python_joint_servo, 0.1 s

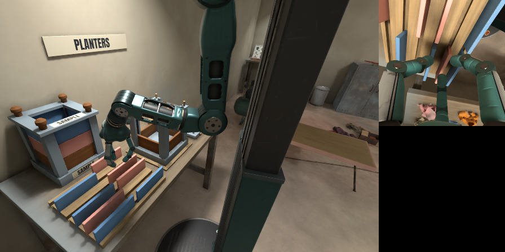R joints -14 -12 118 -20 -74 -136, 363 52 943, 1 12 -99, -89 46 5, 34, tips 0 -25 153, 22 13 152, -22 13 153. Torso joints 844. Base. Camera 17 504 1398, 16 -85 -50, -97 -22 6
arm.servo_j([-0.250, -0.206, 2.055, -0.356, -1.294, -2.373])
arm.gripper.move(0.034)
arm.move_thumb(0.000, -0.025, 0.153)
arm.move_index(0.022, 0.013, 0.152)
arm.move_middle(-0.022, 0.013, 0.153)
torso.move(0.844)
base.move(0.000, 0.000, 0.000)

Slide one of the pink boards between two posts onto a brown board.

arm.servo_j([-0.426, -0.210, 1.956, -0.393, -1.177, -2.207])
arm.move_thumb(0.000, -0.026, 0.152)
arm.move_index(0.021, 0.012, 0.152)
